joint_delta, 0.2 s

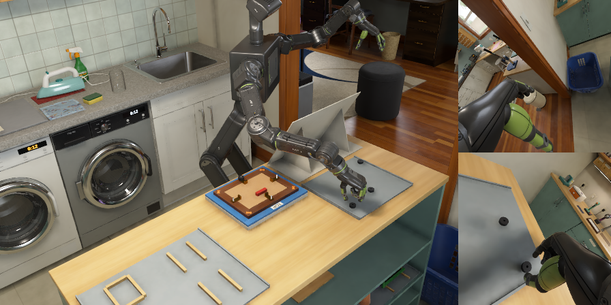R joints 45 58 -29 53 79 -59 -31, 551 -562 51, -1 0 -100, 99 14 -1, 20, tips 15 22 124, 15 73 126, 6 43 73, -10 40 66, -21 40 59. L joints 75 57 -35 101 66 -101 29, 508 338 331, 0 0 -100, -100 0 0, 96, tips 15 12 123, 21 -106 124, 4 -106 125, -13 -107 122, -28 -104 102. Torso joints 464. Base. Camera 629 -1969 1061, -32 80 -50, 94 34 -6

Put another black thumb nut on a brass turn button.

R496486501477501513482499t500500500i500500500m500500500r500500500l500500500 B500500500
